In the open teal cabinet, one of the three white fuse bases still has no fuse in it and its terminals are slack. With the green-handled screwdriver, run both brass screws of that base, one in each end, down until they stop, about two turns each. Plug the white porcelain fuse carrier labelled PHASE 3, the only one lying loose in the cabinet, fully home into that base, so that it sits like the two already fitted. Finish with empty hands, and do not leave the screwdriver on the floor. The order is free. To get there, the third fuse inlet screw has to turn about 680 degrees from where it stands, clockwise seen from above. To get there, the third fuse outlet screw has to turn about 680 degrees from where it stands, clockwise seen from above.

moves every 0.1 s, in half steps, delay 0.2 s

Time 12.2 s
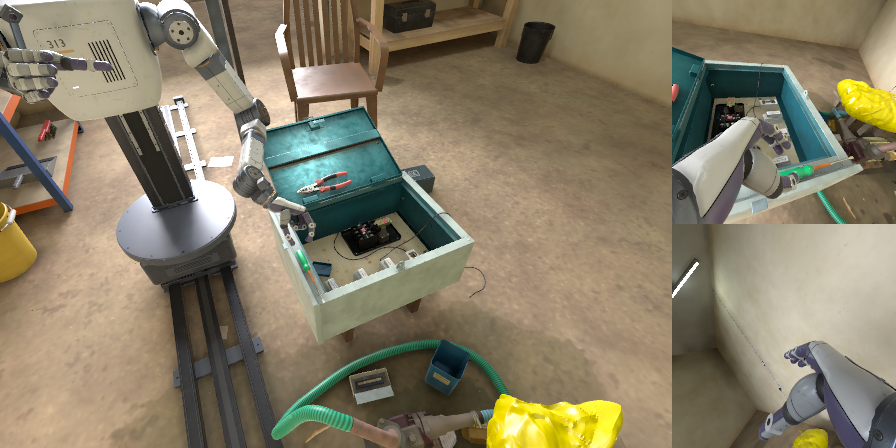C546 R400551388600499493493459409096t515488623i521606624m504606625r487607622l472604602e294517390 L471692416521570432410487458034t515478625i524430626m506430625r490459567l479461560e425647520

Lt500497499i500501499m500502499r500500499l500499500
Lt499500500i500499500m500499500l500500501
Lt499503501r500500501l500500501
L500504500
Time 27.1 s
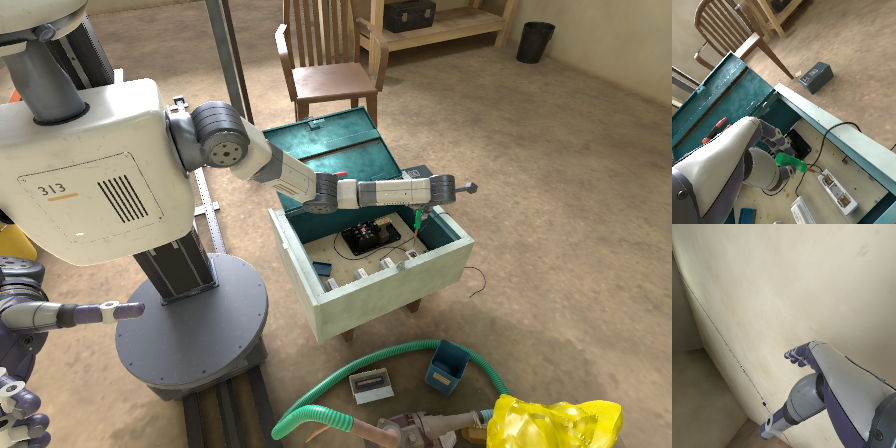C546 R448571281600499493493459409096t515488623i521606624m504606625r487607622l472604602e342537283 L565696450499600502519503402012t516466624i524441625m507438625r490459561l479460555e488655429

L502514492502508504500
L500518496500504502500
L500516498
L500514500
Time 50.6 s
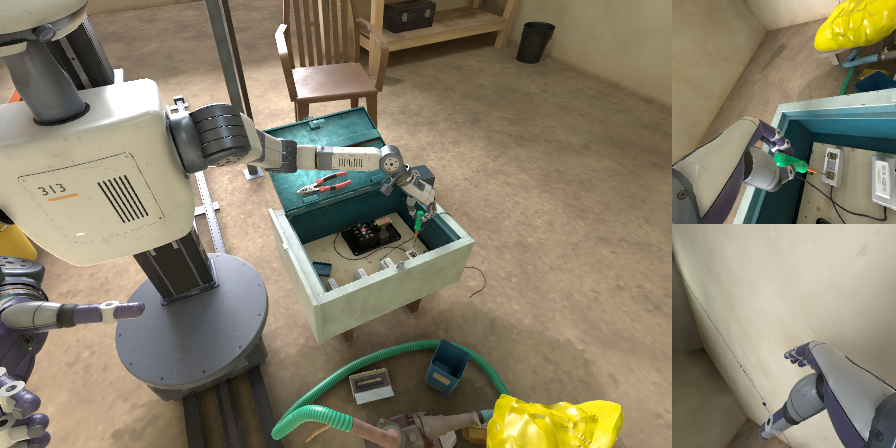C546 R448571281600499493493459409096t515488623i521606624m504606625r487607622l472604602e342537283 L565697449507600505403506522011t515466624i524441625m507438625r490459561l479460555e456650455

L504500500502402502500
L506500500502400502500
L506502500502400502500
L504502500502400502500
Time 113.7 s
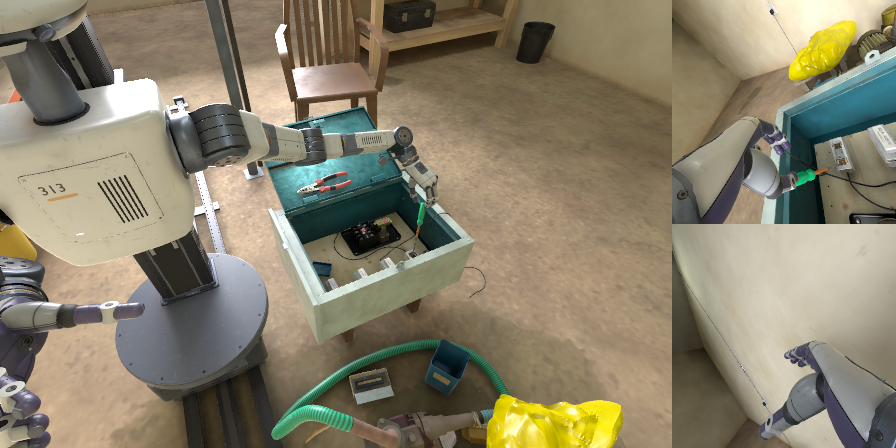C546 R448571281600499493494459409096t515488623i521606624m504606625r487607622l472604602e342537283 L570697467512599487430517569034t515478624i523429625m507429625r490460566l478461559e479637458

L509504528492482502500
hold
hold
hold
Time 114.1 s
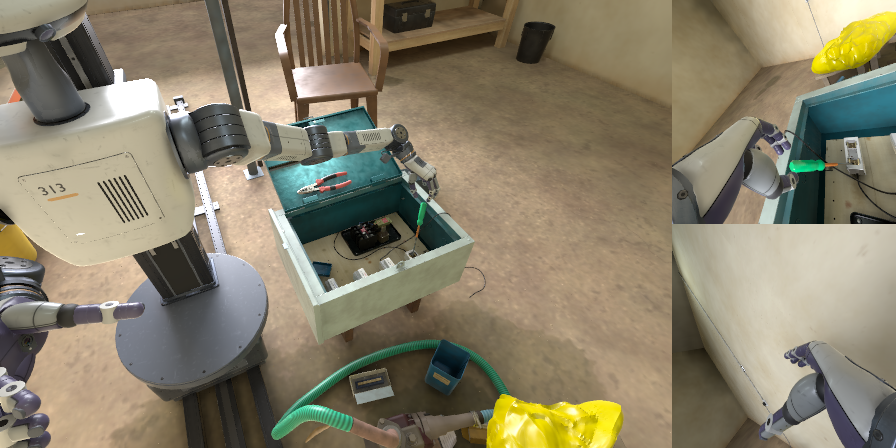C546 R448571281600499493494459409096t515488623i521606624m504606625r487607622l472604602e342537283 L572698474513597482419521555034t515478624i523429625m507429625r490460566l478461559e483635457

hold
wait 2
L502514498502500500500
L504526494
L504534492
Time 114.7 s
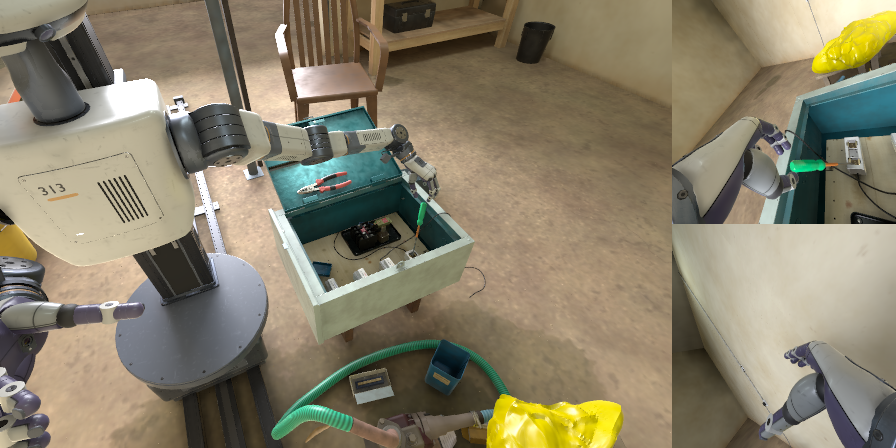C546 R448571281600499493493459409096t515488623i521606624m504606625r487607622l472604602e342537283 L572698474513598482419521555034t515478624i523429625m507429625r490460566l478461559e483635457

L504536492
L504532496
L504526496
L500526500m499496503
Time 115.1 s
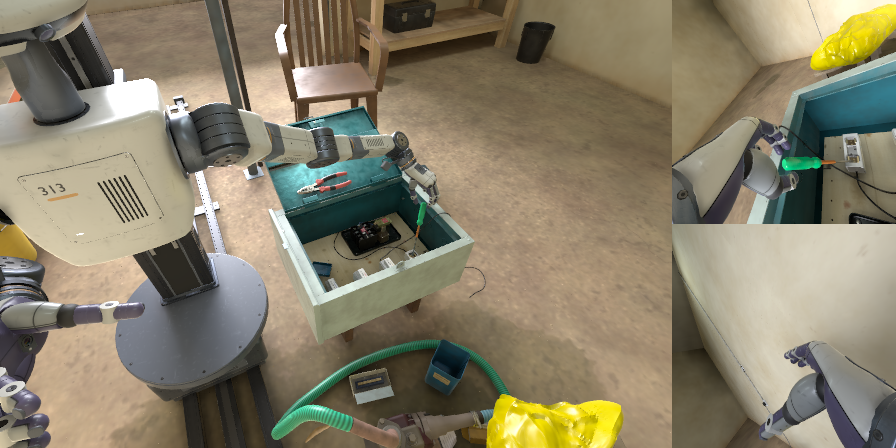C546 R448571281600499493493459409096t515488623i521606624m504606625r487607622l472604602e342537283 L573705473514598483419521555033t515478624i523429625m507431623r490460566l478461559e487635453

L496528500m499494504
Lm499492506
L494526502502498504500m499491506
Lm499490507
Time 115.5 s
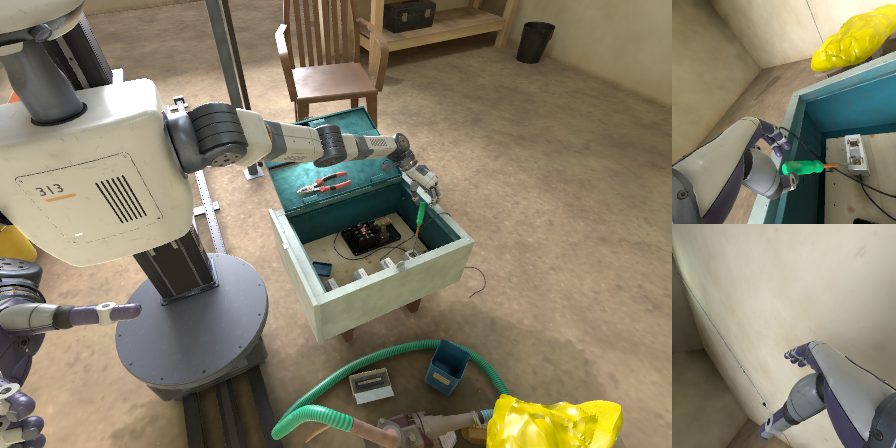C546 R447571281600498493493459409096t515488623i521606624m504606625r487607622l472604602e342537283 L574705472515597482420523555032t515478624i523429625m506434621r490460566l478461559e493632451

Lm499489508
Lm499488508
L492524502m499486508
L490510504m499485508
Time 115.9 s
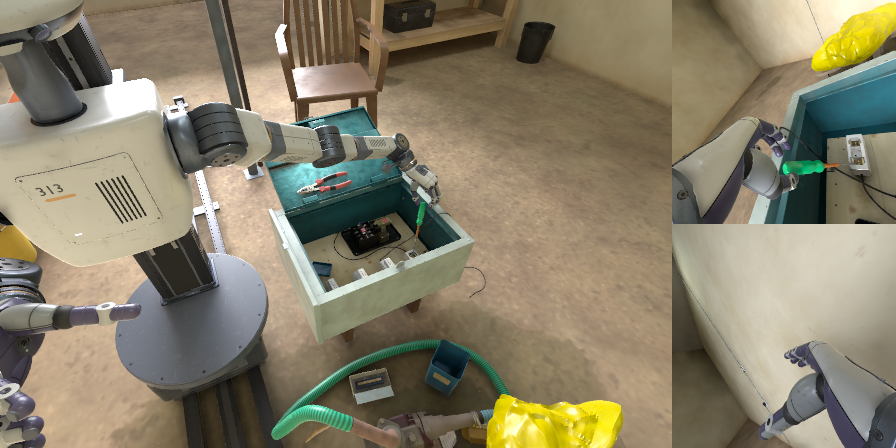C546 R447571281600498493493459409096t515488623i521606624m504606625r487607622l472604602e342537283 L574705472516597483420523555032t515478624i523429625m506434622r490460566l478461559e492633451

L488496506m500485508
L490486504m500486506
L494480502
L498482502m501504498
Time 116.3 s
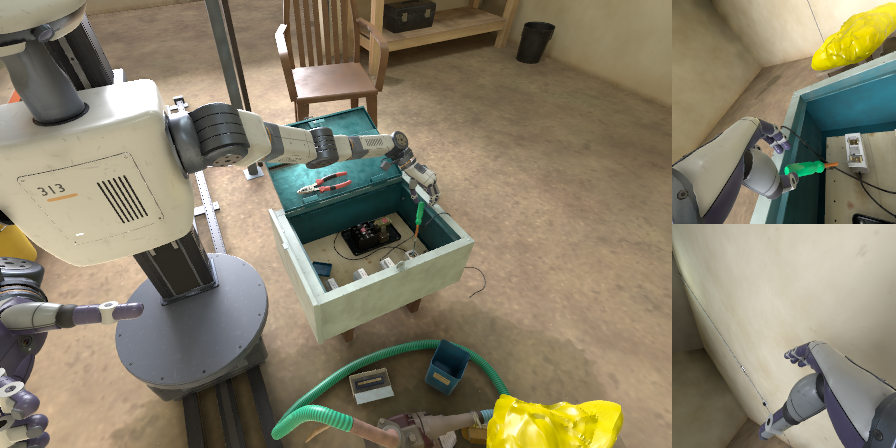C546 R448571281600499494494459409096t515488623i521606624m504606625r487607622l472604602e342537283 L573703474514598483419521555039t515478624i523429625m506419630r490460566l478461559e485636454

Lm501510495
Lm501510495
hold
Lm500502499
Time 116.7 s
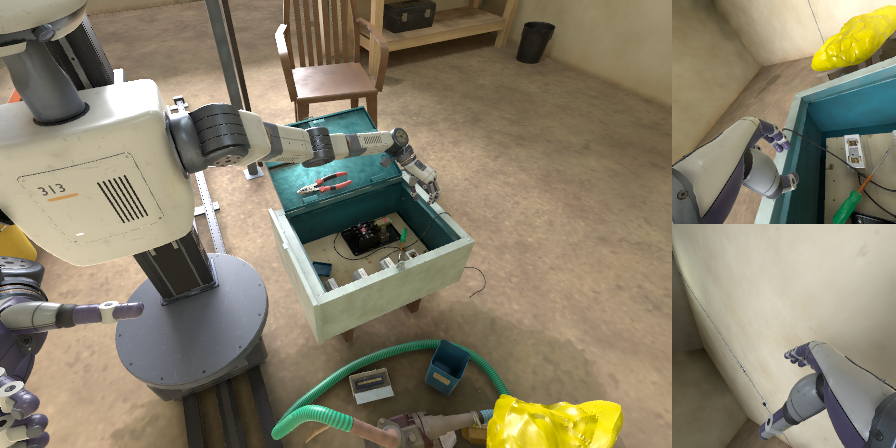C546 R448571281600499493493459409096t515488623i521606624m504606625r487607622l472604602e342537283 L572701474514598483419521555035t515478624i523429625m507427626r490460566l478461559e484635455

hold
hold
L498498498
hold
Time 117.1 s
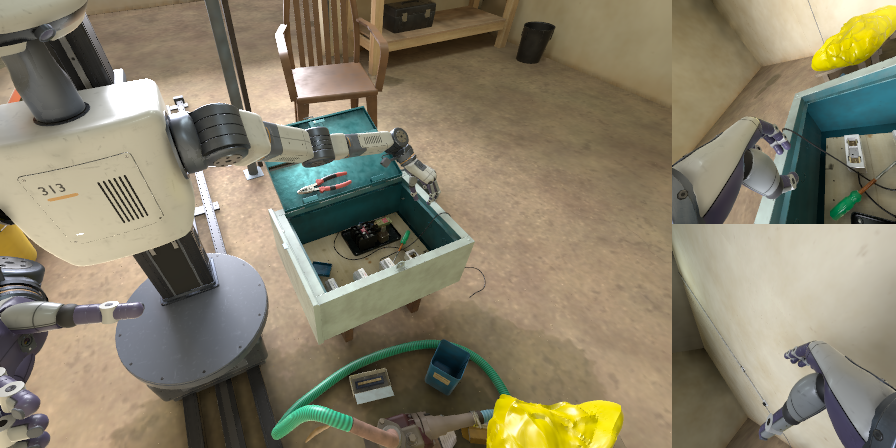C546 R448571281600499493493459409096t515488623i521606624m504606625r487607622l472604602e342537283 L572701474514598483419521555034t515478624i523429625m507428625r490460566l478461559e484635455

hold
hold
hold
L476494499502500500500i500499500
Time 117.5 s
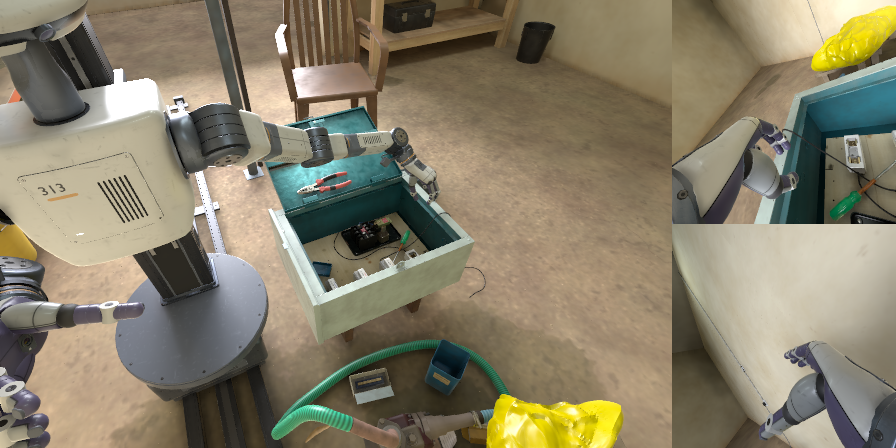C546 R448571281600499493493459409096t515488623i521606624m504606625r487607622l472604602e342537283 L572701474514598483419521555034t515478624i523429625m507428625r490460566l478461559e483636455

L454490497506498500500t500495500i500501500m500502500r500500499
L452496499518494501500t500498500i500502500r500500501
L470502497528492501500t500496500r500500499
L478508497534490501500t500501500r500500501e435500522
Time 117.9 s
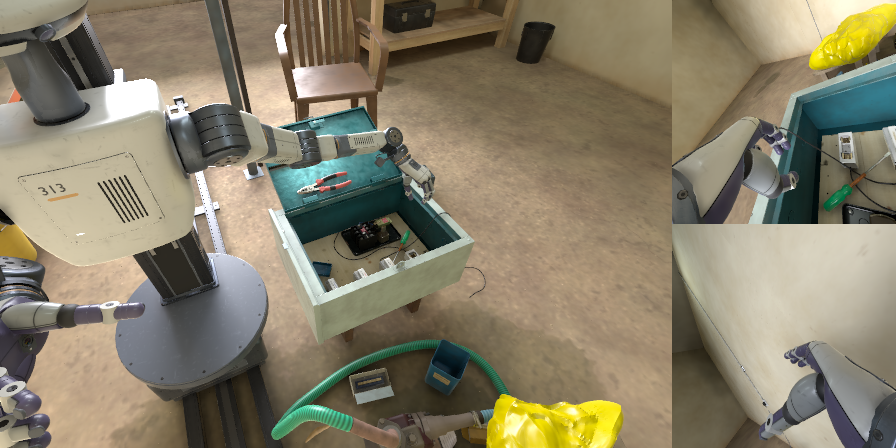C546 R448571281600499494494459409096t515488623i521606624m504606625r487607622l472604602e342537283 L566700474513598487418518555032t515476624i523429625m507429625r490460565l478461559e475639458

L480510499536488501500
L480512499536488501500
L482512499536490501500
L482512499536490501500
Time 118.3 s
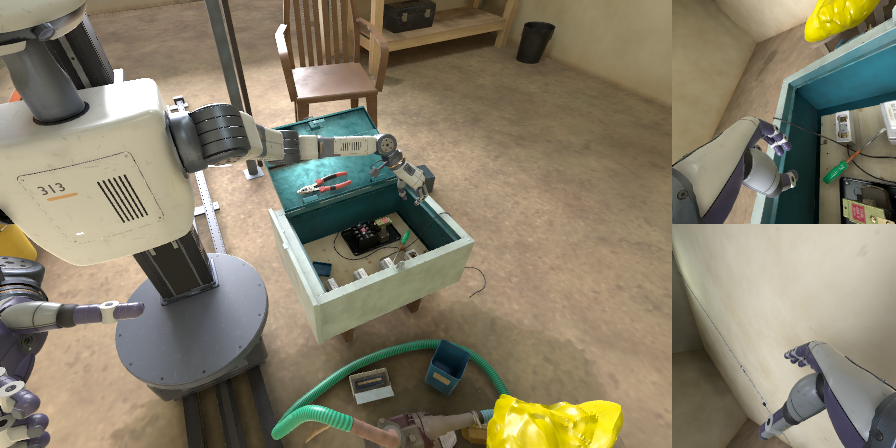C546 R448571281600499493493459409096t515488623i521606624m504606625r487607622l472604602e342537283 L561701474512598513414504551030t515476624i523430625m507430625r490460566l478461559e460640462

L484512500532490501500
L490508500522494501500
hold
hold
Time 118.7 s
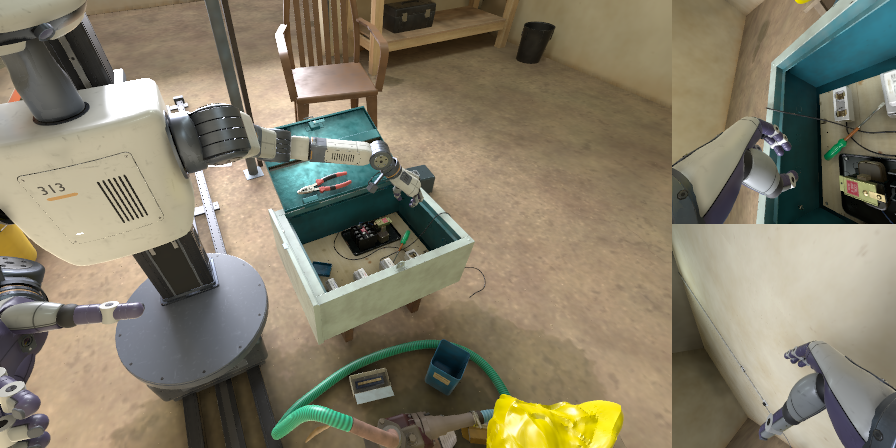C546 R448571281600499493493459409096t515488623i521606624m504606625r487607622l472604602e342537283 L558704475510592538411491544031t515476624i523430625m507430625r490460566l478461559e453639464

L498500500
hold
L500502500
R500510500e498512500 L500512500e500512500
R500528500e498528500 L500528500e498528500
R500544500e500542500 L500542500e498542500
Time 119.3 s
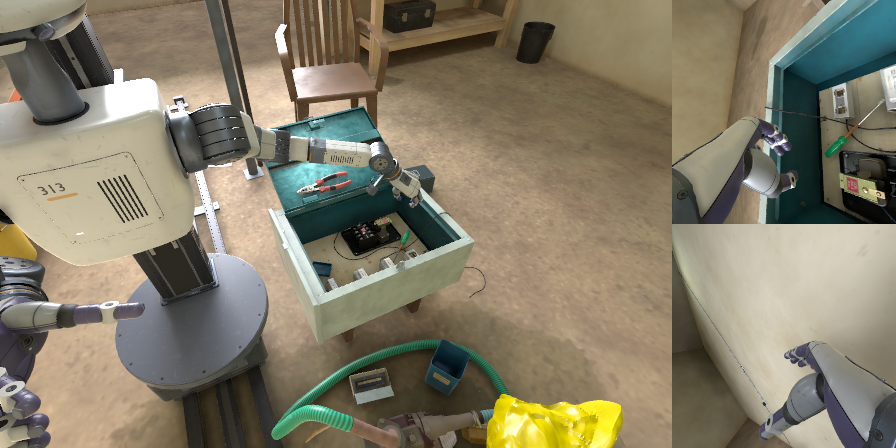C546 R448571281600499493493459409096t515488623i521606624m504606625r487607622l472604602e342538283 L558704475509592538411491544031t515476624i523430625m507430625r490460566l478461559e453640464

R500548500e502546498 L500548500e500546500
R500546500e502546498 L500546500e500544500
R500538500e498540502 L500536500e498540502
R500520500e496522504 L500520500e498524502
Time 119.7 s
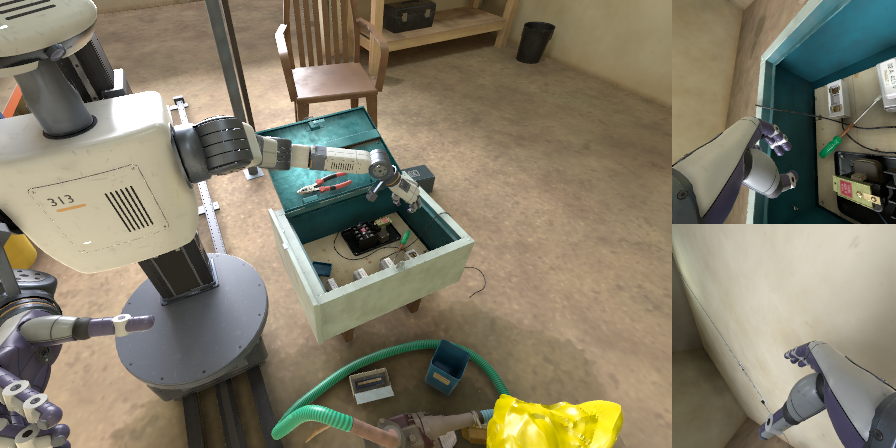C546 R448580281600499493493459409096t515488623i521606624m504606625r487607622l472604602e342547283 L558713475509592538411491544031t515476624i523430625m507430625r490460566l478461559e453649464

L500506500e498508502
hold
hold
L498520498
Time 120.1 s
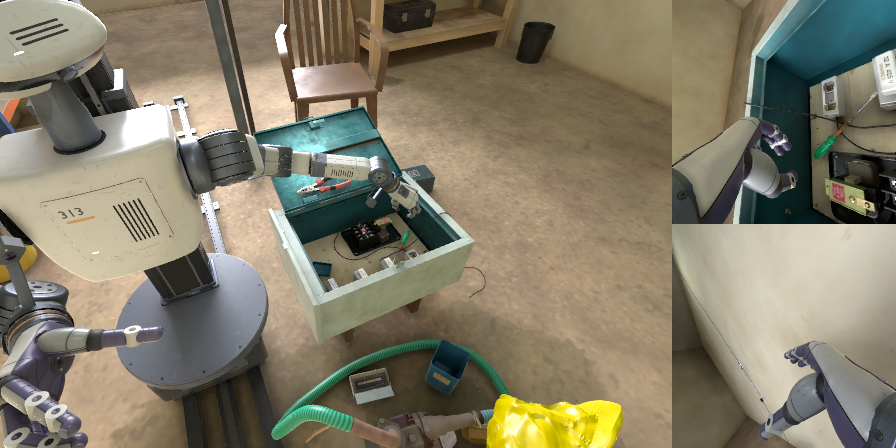C546 R448584281600499494493459409096t515488623i521606624m504606625r487607622l472604602e342550284 L558716475510592538411491544031t515476624i523430625m507430625r490460566l478461559e453652464

L496538496500500498500
L496548494
L498548494
L502548492
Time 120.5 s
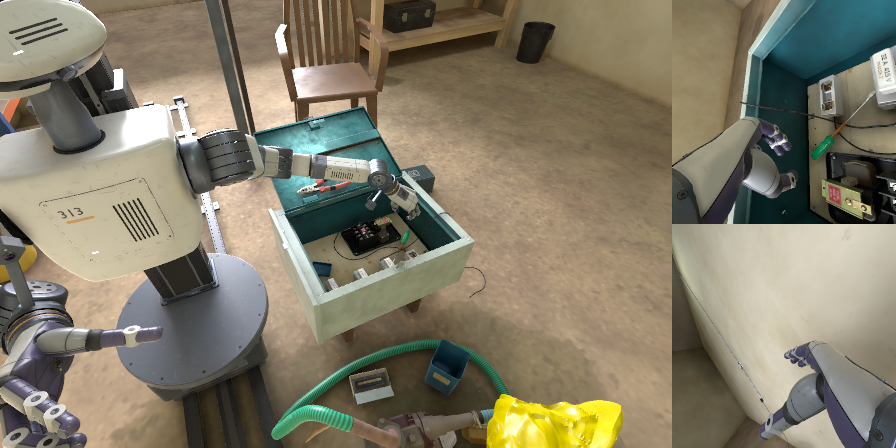C546 R448584281600499493493459409096t515488623i521606624m504606625r487607622l472604602e342550283 L557721475510592538411491544031t515476624i523430625m507430625r490460566l478461559e453655462

L504546490
L508544488
L508542488500498500500
L506526494
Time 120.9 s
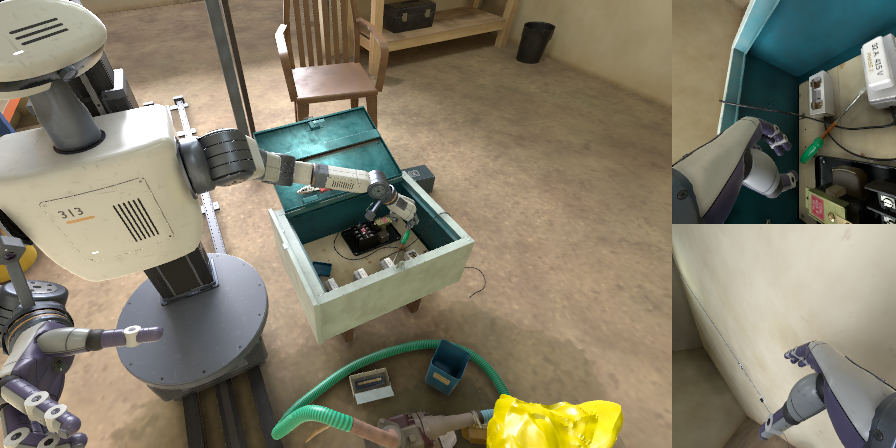C546 R448584281600499493494459409096t515488623i521606624m504606625r487607622l472604602e342550283 L558731473510592538411491544031t515476624i523430625m507430625r490460566l478461559e456659459

hold
hold
hold
hold
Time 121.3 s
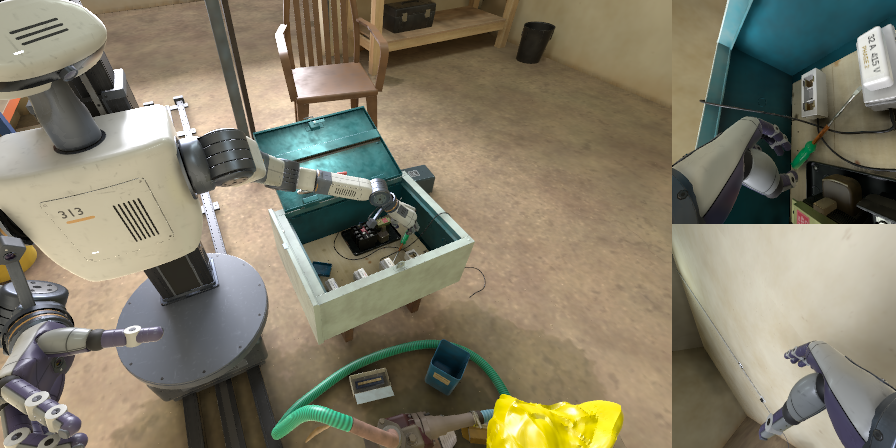C546 R448584281600499493493459409096t515488623i521606624m504606625r487607622l472604602e342550283 L559735472510592538410492543031t515476624i523430625m507430625r490460566l478461559e457660457

L510516508492502502500
L519530519486504504500
L525536525488502502500
L525532521
L522530517
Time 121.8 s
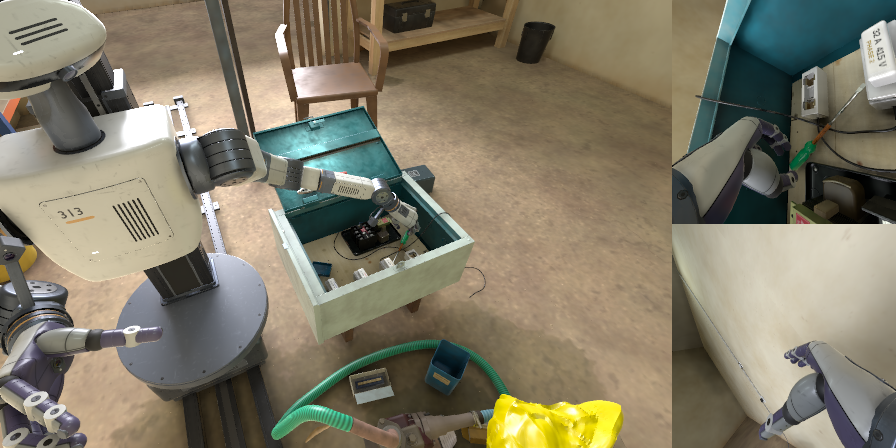C546 R448584281600499493494459409096t515488623i521606624m504606625r487607622l472604602e342550283 L561739474509594533411493545031t515476624i523430625m507430625r490460566l478461559e465659456

L516530514
L508528510
L506524506
L504520504
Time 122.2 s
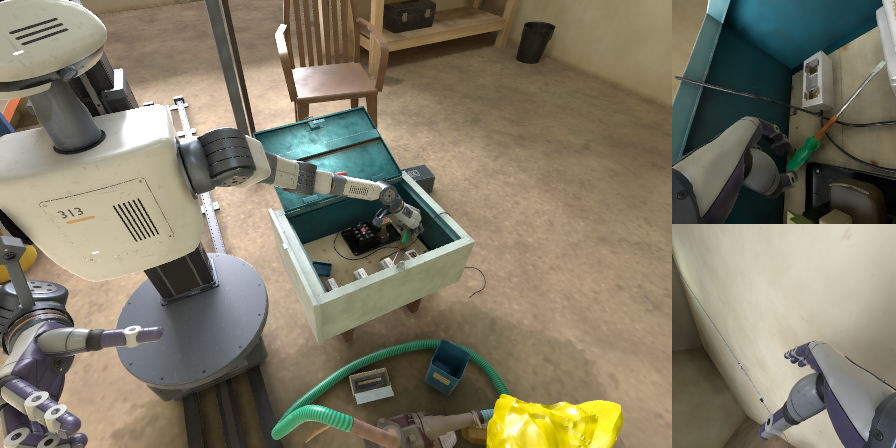C546 R448584281600499493494459409096t515488623i521606624m504606625r487607622l472604602e342550283 L565746477509595531411494545031t515476624i523430625m507430625r490460566l478461559e473660451

L500516502
L500508500
hold
hold
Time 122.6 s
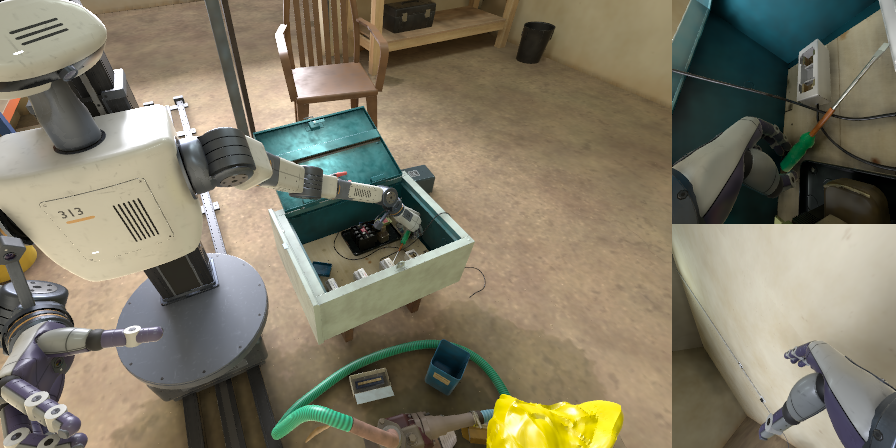C546 R448584281600499493493459409096t515488623i521606624m504606625r487607622l472604602e342550283 L566750478510594531411494545030t515476624i523431625m507430625r490460566l478461559e476661448

Lt500495500i500503500m500505500
L498502500
Lt500495500i500504500m500505500
Lt500496500i500504500m500505500
Lt500496500m500504500
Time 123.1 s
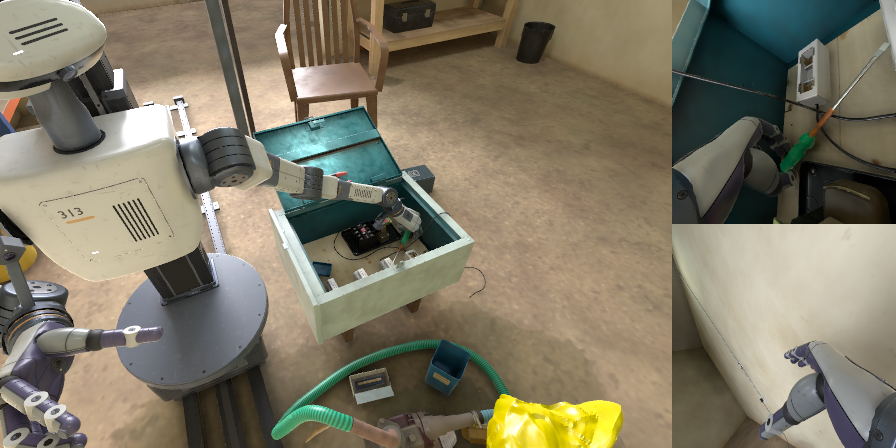C546 R448584281600499493493459409096t515488623i521606624m504606625r487607622l472604602e342550283 L566750478510594532411494545023t515472624i523433625m507435625r490460566l478461559e476661448

Li501504500
L500502500t500499500i500499501m500501500
Lt501493498i500501500m500503499r500500499
Lt501491497i499502499m499504498r500500497l501500498
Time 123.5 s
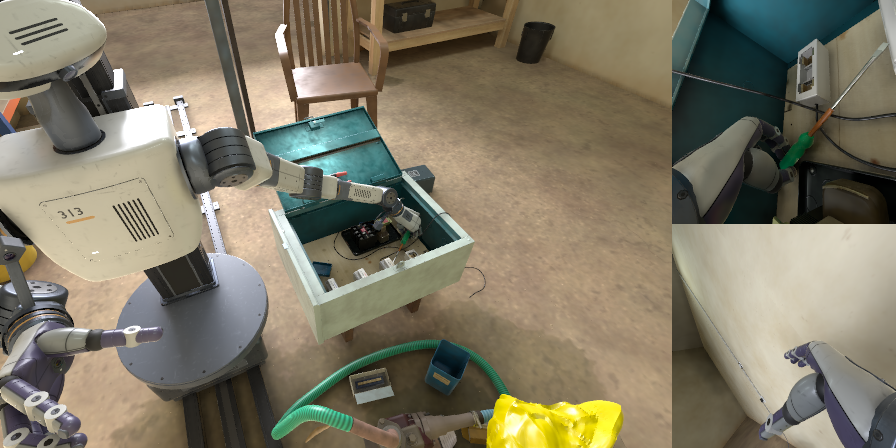C546 R448584281600499493493459409096t515488623i521606624m504606625r487607622l472604602e342550283 L565750478510594532411494545017t515469625i523437625m507438625r490460566l478461559e476661448

Lt501489497i500504499m499506498
Li500505499m499507498r500500497l501500497
Lt501489497m500507498r500500497
Lt501488496i499505498l500500498
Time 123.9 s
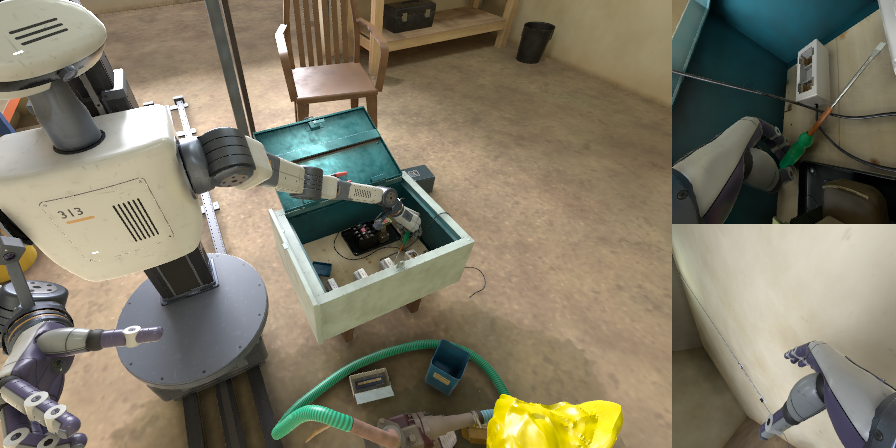C546 R448584281600499493493459409096t515488623i521606624m504606625r487607622l472604602e342550283 L565750478510594532411494545014t515467624i523437625m506439625r490460564l479460558e476661448

Lt501486496i499506498m500507497r500500497l500500498
L500494500t501487496l500499498
L500484500t501489497i499505499m500506498r500499497l501499498
L498470498t500490497i499504499m500505498l500499498
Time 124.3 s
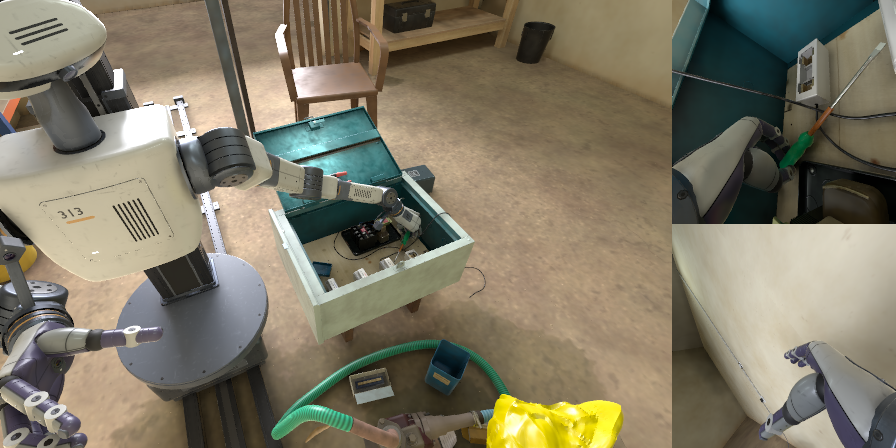C546 R448584281600499493493459409096t515488623i521606624m504606625r487607622l472604602e342550283 L565749478509594532411494545013t515467624i524438625m506440625r490460560l479460554e476661449

L492460492t500492498i500503499m500504498r500499498l500499498
L480456483i500503499r500499498
L473454475t500493498m500504499
L471450473t500492498r499499499
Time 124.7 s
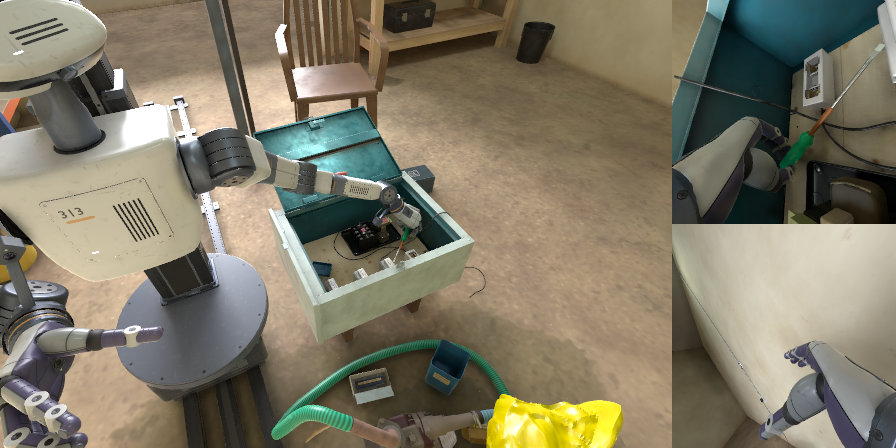C546 R448584281600499493494459409096t515488623i521606624m504606625r487607622l472604602e342550283 L564742476509594532411494545014t515468624i524438625m506440625r490459557l478459552e468659455

L475448477t500491498i499505499r499499499
L484464486t499490497l500500499
Lm499504498r500499499
Lt499495499i500502499m500502499r500499500
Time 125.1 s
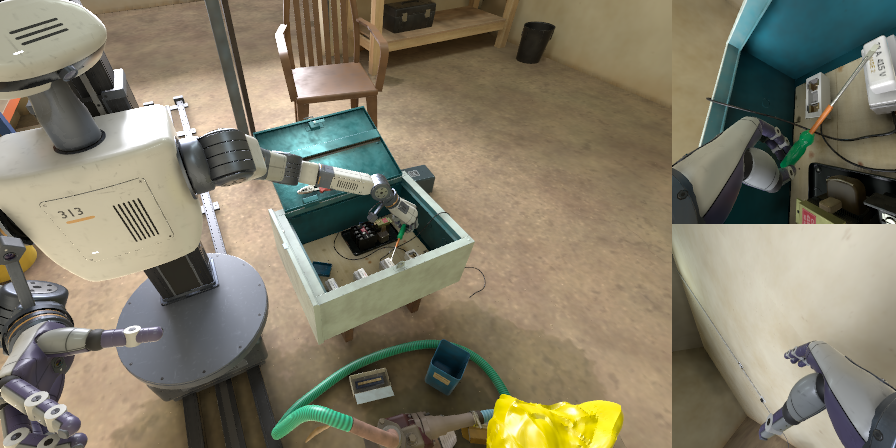C546 R448584281600499493493459409096t515488623i521606624m504606625r487607622l472604602e342550283 L559732472510594532411494545013t515467624i524438625m507440625r490458556l478459551e458656461

Lt500496499r500500501l501500501
Lt500497499r500501502l501501502
Lr500501503l501501503
L496482504t500496499
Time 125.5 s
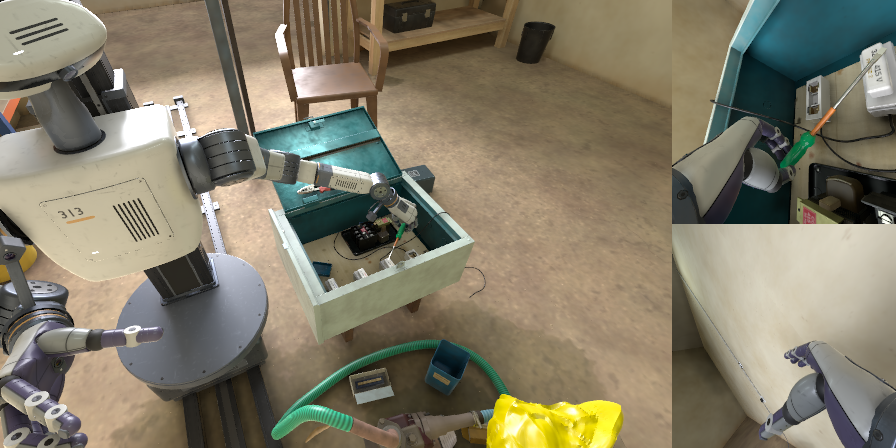C546 R448584281600499493493459409096t515488623i521606624m504606625r487607622l472604602e342550283 L558732471509594532411494545014t515468624i524437625m507440625r490458557l478459551e458656461

L490448510t500494498
L486422512t500493498i499503499
L488414508t500497499i500501500e469480519
L492416502t500504502i500500501m500497501r500501507l500501506e474502501
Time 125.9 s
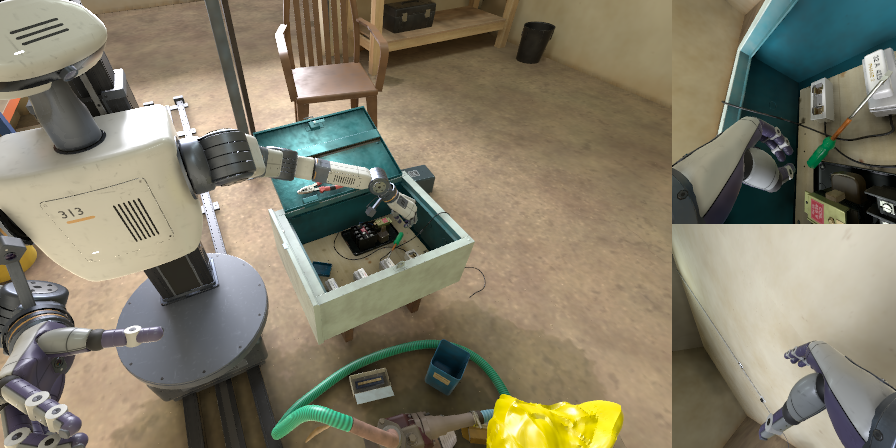C546 R448584281600499493494459409096t515488623i521606624m504606625r487607622l472604602e342550283 L557726473510594532411494545008t515464623i524439624m507442624r490458559l479460554e456654463

L494418494t500502501i500498501m500499500r500501506l500501505e480512493
L497420482t500504502i500500501m500498501r500500503l500500503e488512494
L499426466t500502500r500500502l500500501e496514490
L503428454e502508494
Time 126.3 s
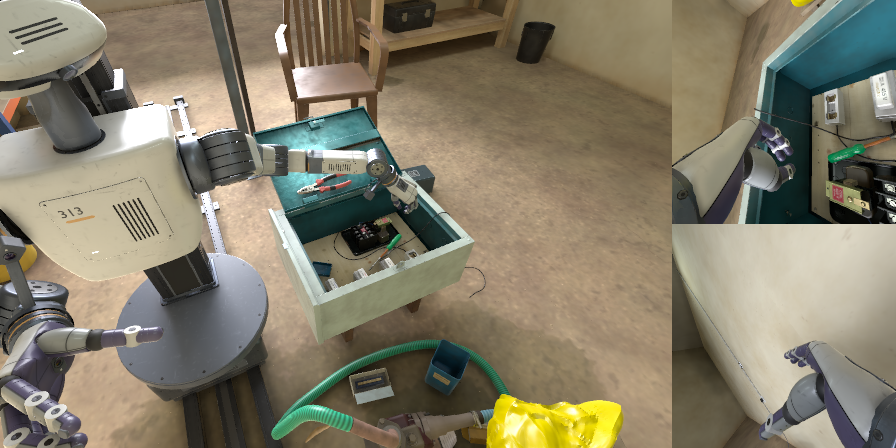C546 R448584281600499493493459409096t515488623i521606624m504606625r487607622l472604602e342550283 L555706472510594532411494545011t515465624i523439625m507440625r490459565l478461559e449653464

L503430450e508496502
L503444460e510490506
L501472480e506494504
hold
